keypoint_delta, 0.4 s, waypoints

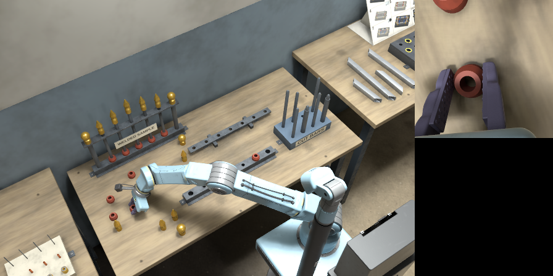R -399 1546 865, -54 82 -20, -35 0 94, 31. Base. Camera 1562, -4 79 61, 100 6 0

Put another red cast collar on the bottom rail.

R502496500490501530511501472 B500500500
